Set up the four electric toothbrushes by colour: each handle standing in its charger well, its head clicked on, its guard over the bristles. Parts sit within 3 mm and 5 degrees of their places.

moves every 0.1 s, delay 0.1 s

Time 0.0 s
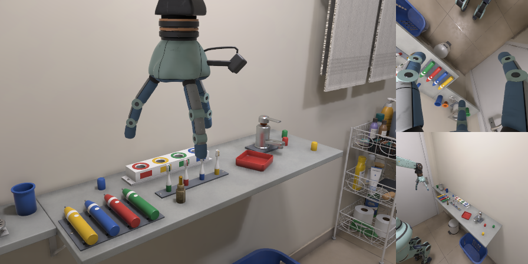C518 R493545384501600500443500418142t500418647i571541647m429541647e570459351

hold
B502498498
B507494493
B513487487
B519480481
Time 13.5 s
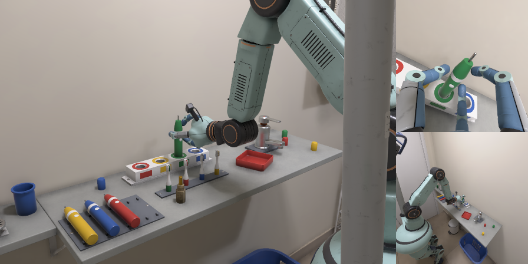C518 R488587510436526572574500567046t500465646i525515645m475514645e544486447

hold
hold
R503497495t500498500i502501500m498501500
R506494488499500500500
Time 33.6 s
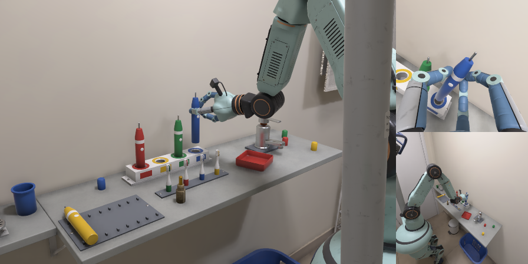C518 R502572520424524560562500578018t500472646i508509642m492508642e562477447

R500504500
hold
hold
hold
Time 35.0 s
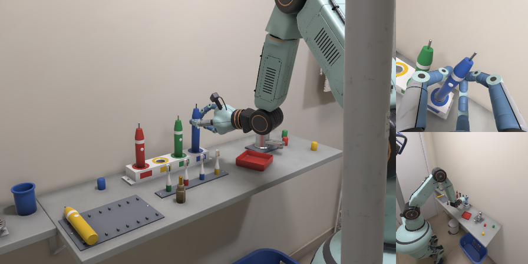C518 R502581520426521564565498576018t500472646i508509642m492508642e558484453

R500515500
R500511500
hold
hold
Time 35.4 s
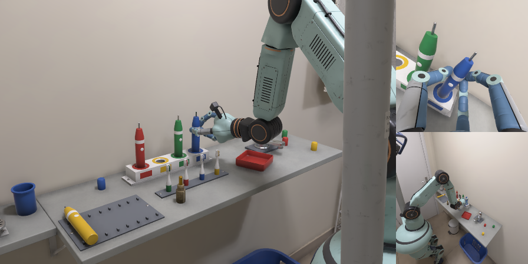C518 R502587520426521564565497576018t500472646i508509642m492508642e556489458

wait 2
R500501500t500521491i499490497m499491498
Rt500507497i500496499m500497499
Rt500499500i501500500m499500500
Rt500497500i503501500m497501500
Rt500496500i505502500m495502501
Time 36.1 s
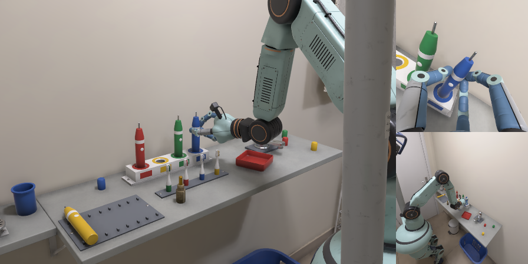C518 R502587520426521564565498576020t500471647i508510643m493509642e556489458

Rt500493499i516506502m483507503
Rt500494500i517506504m484506504
Rt500499500i513504503m487505503
Rt500504501
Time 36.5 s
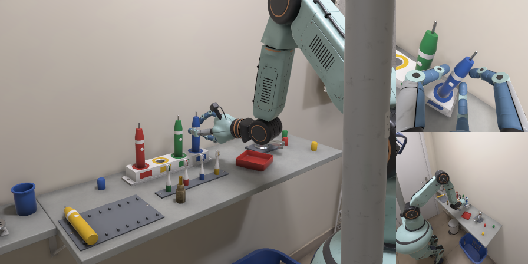C518 R502587520426521564565498576042t500464646i521515645m479514645e556489458

Rt500504500m497501501
hold
hold
R503497495t500498500i503501501m497501500
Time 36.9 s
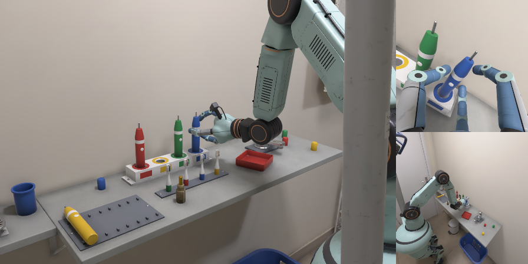C518 R502587520426521564565498576048t500467647i527516646m473516646e556489458

R507494489499500499500
R508489481497500498500i502501500
R507486474495500496500
R499484467492500494500
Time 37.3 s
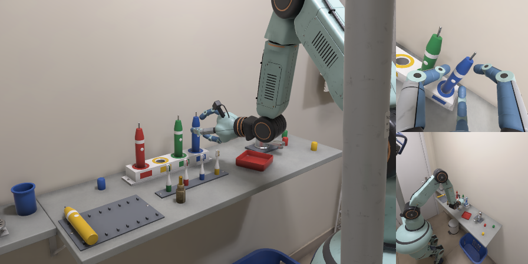C518 R504585517426523564565498576052t500466647i529517647m471517647e558485454

R491484463490500492500
R482487461488499490500
R475491461486498490500
R469494461485497489500
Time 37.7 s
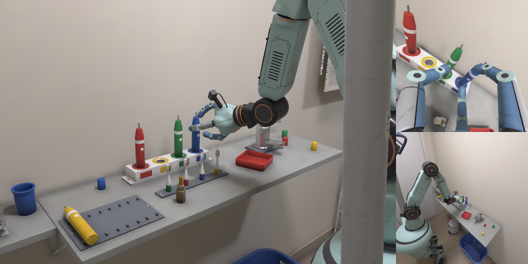C518 R502578500430541559565501576053t500466647i530517646m470517647e560471436

R467497463486497489500
R466498465486497490500
R464500465485498490500
R464501466486498489500
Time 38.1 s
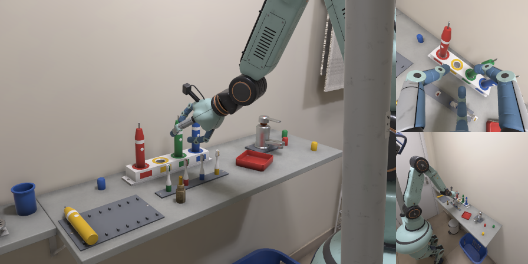C518 R489577483437563546562506578053t500466647i530517646m470517647e562464421

R464502467486498488500
R465504468486500488500
R465505468487500488500
R464506467487500488500
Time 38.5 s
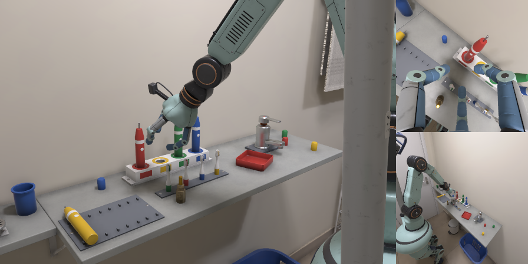C518 R476578470447579532563510577053t500466647i530517646m470517647e557464418

R464506468487501488500
R465507470487502487500
R466508472488502487500
R466508472488502487500
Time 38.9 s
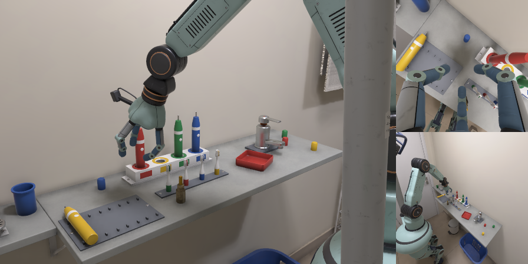C518 R459581453467593515567512573053t500466647i530517646m470517647e545470418

R466509472489503487500
R466511473489503487500
R465514474489503486500
R466518475490503486500
